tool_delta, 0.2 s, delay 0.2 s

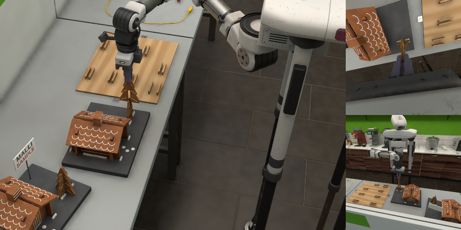R -114 1186 1427, 1 100 0, 22 0 98, 6. Base. Camera 1383, 2 69 73, 100 -3 0

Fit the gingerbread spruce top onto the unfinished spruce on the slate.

R500500536500500500499 B500500500
